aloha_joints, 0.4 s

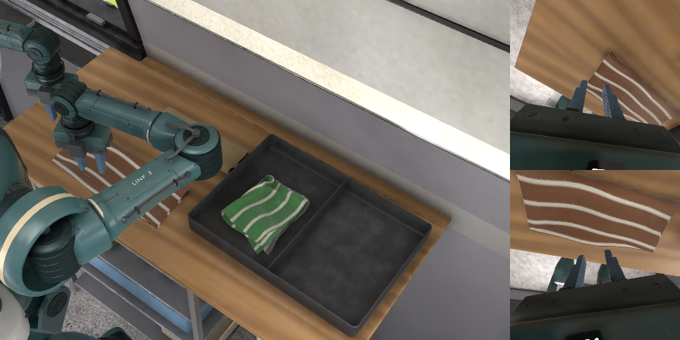R joints 89 14 -92 115 88 -89 76, 319 10 99, 1 -2 -100, 43 -90 2, 35. L joints 96 50 -100 119 93 -83 -86, 383 178 97, -4 -2 -100, 44 -90 0, 29. Torso joints 378. Base. Camera -246 -869 1290, 50 38 -78, 60 -80 0
[1.671, 0.866, -1.749, 2.071, 1.627, -1.449, -1.493, 0.26, 1.561, 0.241, -1.614, 2.007, 1.537, -1.556, 1.320, 0.32, 0.378, 0.000, 0.000, 0.000]

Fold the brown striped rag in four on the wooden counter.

[1.650, 0.853, -1.733, 1.994, 1.628, -1.446, -1.774, 0.26, 1.552, 0.115, -1.616, 1.893, 1.525, -1.568, 1.552, 0.36, 0.378, 0.000, 0.000, 0.000]
